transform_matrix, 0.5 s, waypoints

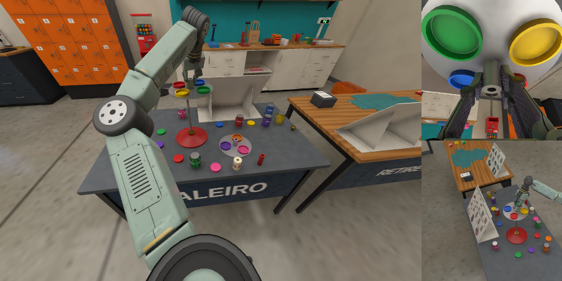R 917 15 1113, 49 15 -86, -30 95 -1, 27. Base. Camera 239 -9 1354, 73 -8 -68, -11 -99 0
matrix: -0.821 -0.297 0.487 0.917 -0.259 0.955 0.146 0.015 -0.508 -0.006 -0.861 1.113; gripper: 0.027
base: 0.000 0.000 0.000

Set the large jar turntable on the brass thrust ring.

matrix: -0.813 -0.308 0.494 0.922 -0.263 0.951 0.160 0.039 -0.519 0.000 -0.855 1.102; gripper: 0.001
